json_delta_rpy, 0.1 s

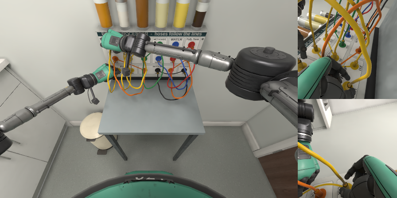R 638 180 248, 71 27 -65, 4 91 42, 10, tips 15 29 125, 15 65 125, 6 44 74, -10 40 66, -22 39 59. L 638 186 89, 73 -26 -63, -21 80 -57, 10, tips 15 -29 124, 15 -64 125, 6 -44 74, -10 -40 66, -21 -39 59. Base. Head 0 50. Camera 103 0 578, 59 0 -80, 0 -100 0

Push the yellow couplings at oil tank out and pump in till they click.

{"right": {"position": {"x": 0.2, "y": -1.0, "z": -0.2}, "grip": 0.02, "thumb": {"thumb_x": 0.1, "thumb_y": 3.0, "thumb_z": 0.0}, "index": {"index_x": 0.1, "index_y": -2.4, "index_z": 0.0}}, "left": {"grip": 0.05, "thumb": {"thumb_x": 0.0, "thumb_y": -1.9, "thumb_z": 0.0}, "index": {"index_x": 0.1, "index_y": 1.6, "index_z": 0.0}}}
